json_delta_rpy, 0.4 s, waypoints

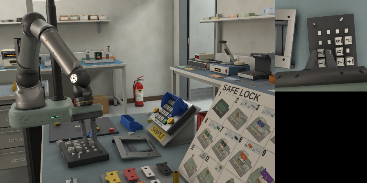R 646 231 45, 35 5 -93, 11 -99 -1, 23. Base. Camera 1634 120 428, -94 28 -21, 29 96 -3

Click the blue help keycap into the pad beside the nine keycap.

{"arm": {"position": {"x": -16.4, "y": 1.9, "z": 18.5}, "rotation": {"roll": -1.7, "pitch": 5.7, "yaw": 5.4}, "grip": 0.25}, "base": {"forward": 0.0, "left": 0.1, "turn_left": 0.0}}
